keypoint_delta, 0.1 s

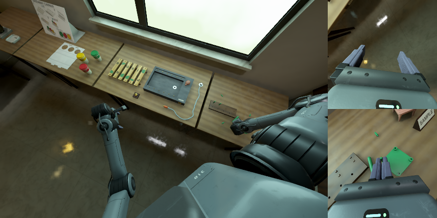R 625 864 193, 66 67 34, 46 0 -89, 6. L -302 714 174, 1 100 1, 32 1 -95, 94. Base. Camera 915, 0 94 34, 100 0 0

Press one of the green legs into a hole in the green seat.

R502506499502499496496499507 B500500500
